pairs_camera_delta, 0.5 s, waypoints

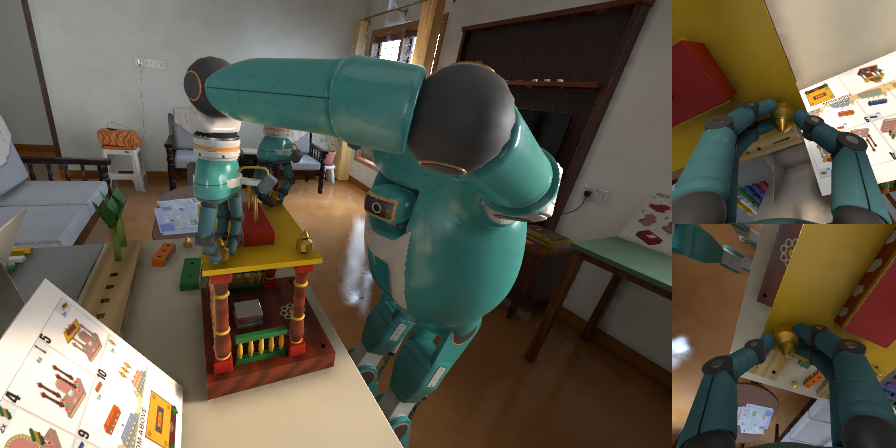R -148 -62 743, -12 92 38, -64 22 -73, 18, tips 0 -18 145, 12 17 146, -12 17 146. L -182 40 488, -12 91 39, -7 38 -92, 18, tips 0 18 145, 12 -16 146, -12 -17 146. Base. Camera 539, 12 -92 -38

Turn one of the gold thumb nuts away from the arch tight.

R: position x=+0 y=+1 z=-2 rotation rx=-6.9 ry=+53.7 rz=+22.5 grip=-15 thumb thumb_x=+0 thumb_y=+22 thumb_z=-10 index index_x=+0 index_y=-18 index_z=-7 middle middle_x=+0 middle_y=-19 middle_z=-7 | L: position x=-1 y=+0 z=+1 rotation rx=-7.2 ry=+56.6 rz=+23.6 grip=-15 thumb thumb_x=+0 thumb_y=-22 thumb_z=-10 index index_x=+0 index_y=+18 index_z=-7 middle middle_x=+0 middle_y=+18 middle_z=-7 | base forward=+0 left=+0 turn_left=+0.0
